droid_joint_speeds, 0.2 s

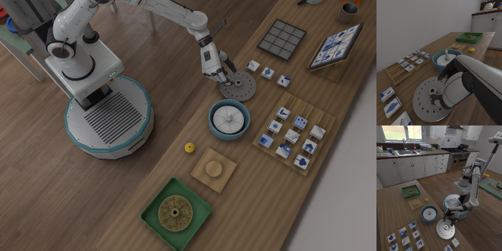R joints -54 41 87 -89 60 156, 654 505 78, 56 42 -71, 60 -80 0, 34, tips 22 27 177, 22 105 178, 9 61 106, -14 57 94, -30 55 85. Torso joints 418. Camera 1050 -104 1092, -32 25 -91, 68 74 -3

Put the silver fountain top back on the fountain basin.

[0.00, 0.01, 0.02, -0.02, -0.01, 0.04, 0.75, 0.000, 0.000, 0.000, 0.000, 0.000, 0.000, 0.000, 0.000, 0.000, 0.000, 0.000, 0.000, 0.000, 0.000, 0.000, 0.000]
